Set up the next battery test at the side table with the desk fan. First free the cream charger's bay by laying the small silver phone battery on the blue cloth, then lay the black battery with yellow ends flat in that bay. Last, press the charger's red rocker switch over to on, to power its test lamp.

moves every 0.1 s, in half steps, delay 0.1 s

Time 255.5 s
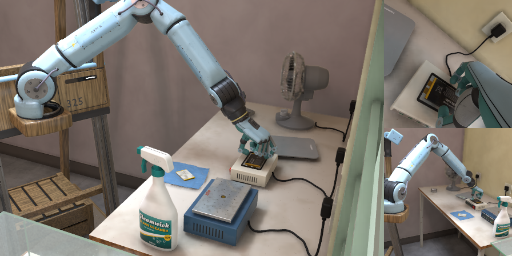C524 R556656556501600500592499460031t516515607i516578608m506545570r490541561l479539555e464546601

R471466450497500494500m500499503r500499503
R470478450497500494500r500500502l500500502e468446382
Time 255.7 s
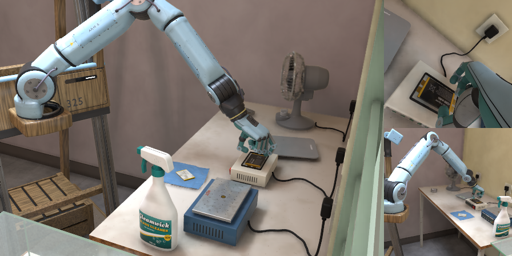C524 R555653553503600499592497460031t516515607i516578608m506544573r490540563l479539557e462543599

R472488452m500500501e465450350
R475492458499500496500r500500502e464460344
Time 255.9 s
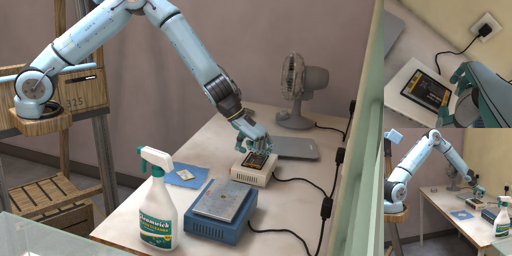C524 R552652549504600498592495460031t516515607i516578608m506543574r491540565l479539558e460539592

R478490463499500496500l500500501e466472366
R484490476e475484409
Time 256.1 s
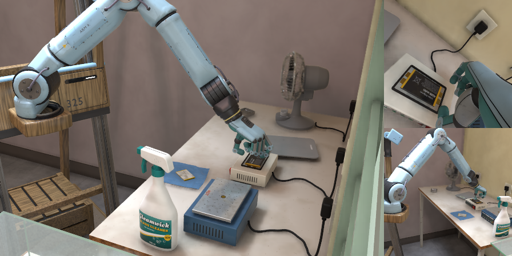C524 R550651545505600498592494460031t516515607i516578608m506544574r491540566l479539559e457535579

Re486492452
hold
